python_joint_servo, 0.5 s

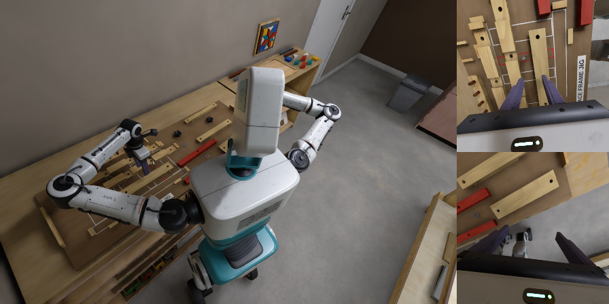R joints 112 70 -95 122 -75 100 -110, 360 -301 157, 0 0 -100, -30 -96 0, 128. L joints 104 55 -102 108 97 -87 -22, 438 255 87, 0 0 -100, -97 -26 0, 49. Torso joints 371. Base. Camera -257 309 984, 52 -39 -76, -50 -86 11
right.servo_j([1.952, 1.215, -1.650, 2.128, -1.312, 1.739, -1.911])
right.gripper.move(0.128)
left.servo_j([1.808, 0.952, -1.772, 1.892, 1.699, -1.519, -0.390])
left.gripper.move(0.049)
torso.move(0.371)
base.move(0.000, 0.000, 0.000)

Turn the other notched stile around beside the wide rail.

left.servo_j([1.773, 0.855, -1.803, 1.651, 1.695, -1.480, -0.537])
left.gripper.move(0.050)
